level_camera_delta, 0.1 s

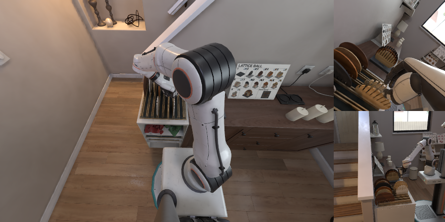R 22 591 518, 5 100 0, 100 -5 -2, 13, tips 21 49 177, 34 83 178, 9 84 178, -14 57 94, -30 56 84. Base. Camera 811, 0 84 54, 100 0 0

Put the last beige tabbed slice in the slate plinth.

R494503499500503501501t500500500m500500500r500500500l500500500 B500500500
